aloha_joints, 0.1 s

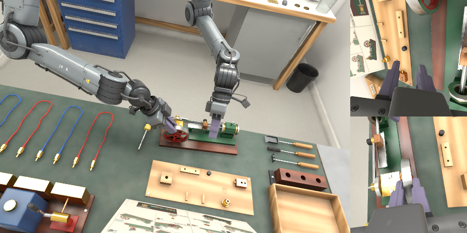R joints 28 17 -72 90 -38 -32 36, 342 132 119, 10 62 -78, 99 -16 0, 16. L joints -28 0 16 116 -32 -49 -98, 377 282 129, 58 -11 -81, -70 44 -56, 32. Torso joints 752. Base. Camera 777 13 768, -59 16 -79, 10 99 13
[-0.486, -0.001, 0.277, 2.020, -0.559, -0.860, -1.716, 0.34, 0.491, 0.292, -1.253, 1.573, -0.658, -0.556, 0.625, 0.17, 0.752, 0.000, 0.000, 0.000]

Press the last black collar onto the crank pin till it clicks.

[-0.247, 0.026, 0.244, 1.889, -0.673, -1.175, -1.655, 0.34, 0.489, 0.284, -1.266, 1.552, -0.653, -0.574, 0.617, 0.06, 0.752, 0.000, 0.000, 0.000]
